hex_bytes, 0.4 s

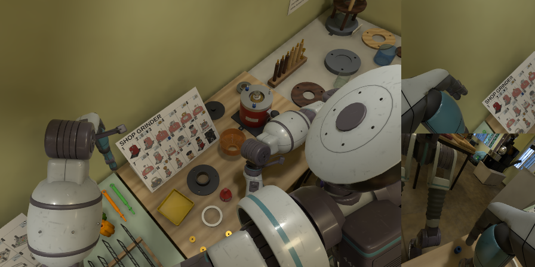R 118 1136 367, -1 100 0, -18 0 -98, 15, tips 21 33 153, 23 83 155, 9 54 92. L -342 699 411, 0 100 0, 45 0 -89, 119, tips 21 14 152, 30 -130 154, 6 -130 154. Base. Camera 1208, -7 85 53, 100 9 0

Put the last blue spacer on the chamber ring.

82E89987C8077FE772DF5800800800800800800800800800800800800800800800000800800800800800800800800800800800800
